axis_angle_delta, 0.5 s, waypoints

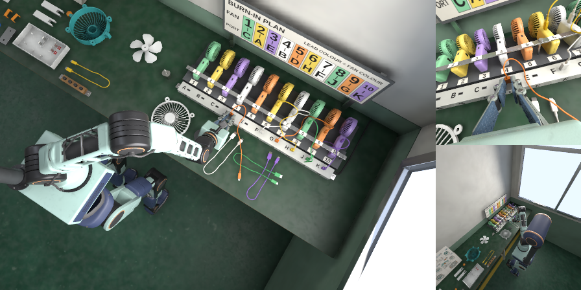R 521 -343 52, 77 -1 -64, 0 -100 1, 15. Base. Camera 200 -506 1232, 16 12 -98, 52 -85 -1

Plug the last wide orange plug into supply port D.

position: 0.0 0.1 0.1; rotation: -0.98 0.20 -0.04 0.1; gripper: 4.8
base: 0.0 0.0 0.0
